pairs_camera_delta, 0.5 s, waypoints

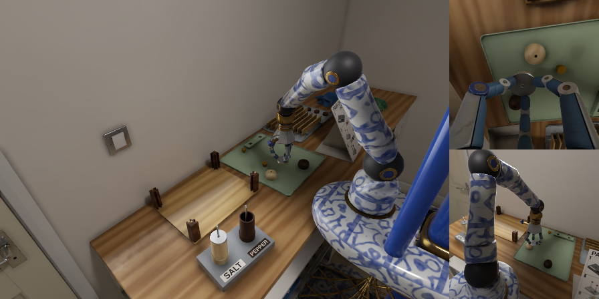R 260 33 1158, 7 82 57, -18 -55 82, 34, tips 0 -24 146, 22 12 146, -21 15 146. Base. Camera 812, -6 -82 -56

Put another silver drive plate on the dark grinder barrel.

position x=-60 y=+24 z=-114 rotation rx=+0.0 ry=+0.0 rz=-0.1 grip=-15 thumb thumb_x=+0 thumb_y=+20 thumb_z=-10 index index_x=-24 index_y=-14 index_z=-15 middle middle_x=+23 middle_y=-15 middle_z=-14 | base forward=+0 left=+0 turn_left=+0.0
